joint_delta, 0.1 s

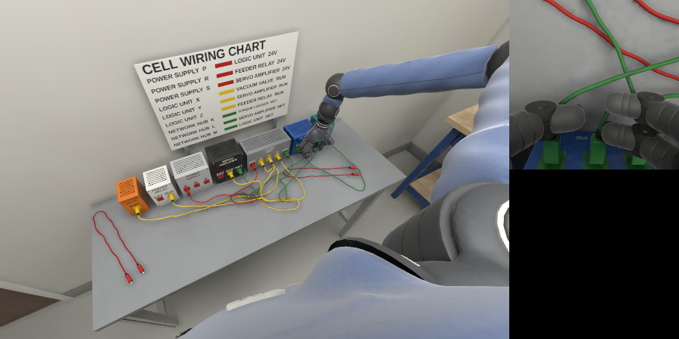R joints 92 71 -121 98 -58 -3 26, 651 -603 48, 5 4 -100, 0 100 4, 15, tips 0 -20 159, 15 18 160, -15 18 160. Torso joints 842. Base. Head -26 52. Camera 124 -43 831, 56 -27 -79, -44 -90 0

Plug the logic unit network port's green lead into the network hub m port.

R500500500495500504496501t500500500i500500500m500500499 B500500500 E500500
